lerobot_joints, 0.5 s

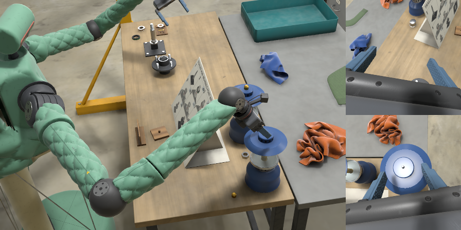R joints -28 91 45 98 -98 72 18, 716 -775 297, 57 -10 -82, -17 -99 0, 75. L joints 70 28 -39 98 -92 84 -40, 837 29 351, 19 -72 -66, -95 3 -31, 110. Torso joints 628. Camera -62 -1667 1388, 33 68 -65, 86 -50 -8
{"right_j1.pos": -28.5, "right_j2.pos": 90.6, "right_j3.pos": 45.0, "right_j4.pos": 97.5, "right_j5.pos": -98.2, "right_j6.pos": 72.3, "right_j7.pos": 18.2, "right_grip.pos": 68, "left_j1.pos": 69.6, "left_j2.pos": 28.2, "left_j3.pos": -39.2, "left_j4.pos": 97.8, "left_j5.pos": -92.1, "left_j6.pos": 84.4, "left_j7.pos": -39.7, "left_grip.pos": 100, "t1.pos": 628.3}

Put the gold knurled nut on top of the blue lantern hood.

{"right_j1.pos": -25.8, "right_j2.pos": 86.5, "right_j3.pos": 46.3, "right_j4.pos": 96.0, "right_j5.pos": -87.1, "right_j6.pos": 79.6, "right_j7.pos": -7.3, "right_grip.pos": 36, "left_j1.pos": 69.6, "left_j2.pos": 28.2, "left_j3.pos": -39.2, "left_j4.pos": 97.8, "left_j5.pos": -92.1, "left_j6.pos": 84.4, "left_j7.pos": -39.8, "left_grip.pos": 100, "t1.pos": 628.3}
